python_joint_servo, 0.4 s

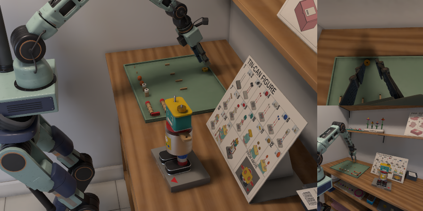R joints -12 48 5 84 -8 22 3, 704 188 77, 43 13 -89, 30 -95 0, 39. Torso joints 346. Base. Camera 222 -1551 1012, 14 83 -54, 98 -18 -4
arm.servo_j([-0.206, 0.842, 0.093, 1.462, -0.133, 0.377, 0.057])
arm.gripper.move(0.039)
torso.move(0.346)
base.move(0.000, 0.000, 0.000)

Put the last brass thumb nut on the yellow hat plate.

arm.servo_j([-0.231, 0.890, 0.095, 1.403, -0.134, 0.382, 0.063])
